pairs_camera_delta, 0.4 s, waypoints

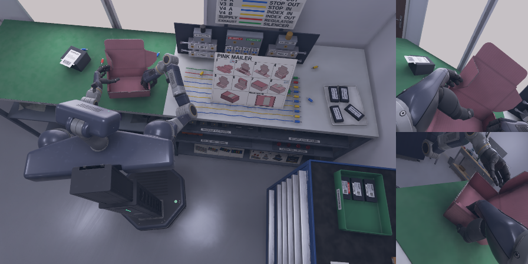R -291 -271 1490, -19 41 89, -95 17 -28, 3, tips 17 43 120, 22 61 124, 4 61 123, -12 60 121, -27 61 109. L -469 -323 1360, 66 -44 61, 62 77 -12, 74, tips 15 -2 124, 20 -91 125, 4 -91 125, -13 -92 122, -27 -92 108. Base. Camera 2140, -1 -38 -92

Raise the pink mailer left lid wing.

R: position x=-2 y=+7 z=+13 rotation rx=-0.6 ry=+0.6 rz=-0.1 grip=-3 thumb thumb_x=+2 thumb_y=+25 thumb_z=-13 index index_x=-2 index_y=-16 index_z=-6 middle middle_x=+1 middle_y=-7 middle_z=-2 ring ring_x=+0 ring_y=-2 ring_z=-1 little little_x=-1 little_y=+0 little_z=+0 | L: position x=-3 y=+27 z=-3 rotation rx=+6.3 ry=-4.6 rz=+25.1 grip=+11 thumb thumb_x=+0 thumb_y=+6 thumb_z=+0 index index_x=+1 index_y=-6 index_z=+1 middle middle_x=+0 middle_y=-7 middle_z=+0 ring ring_x=+0 ring_y=-6 ring_z=-1 little little_x=-1 little_y=-6 little_z=-3 | base forward=+0 left=+0 turn_left=+0.0
